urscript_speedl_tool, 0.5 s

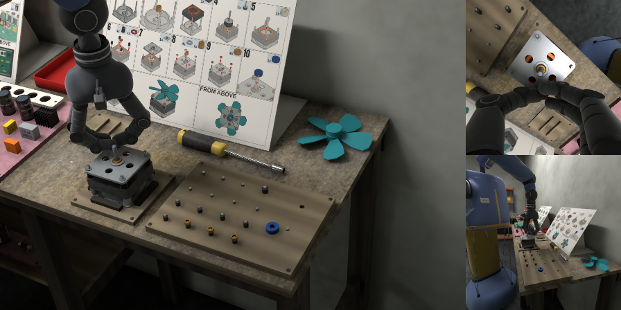R -268 704 947, -1 100 0, -99 -1 -14, 0, tips 0 -11 158, 15 1 155, -15 14 161. Camera 766, -5 62 79, 100 7 0

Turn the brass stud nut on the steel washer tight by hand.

speedl(in_tool([-0.002, 0.008, -0.001, 0.01, 0.00, 1.05]), a=5)
rq_move(255)
set_thumb([0.000, 0.003, 0.000])
set_index([0.000, -0.002, -0.001])
set_middle([0.000, -0.002, 0.000])
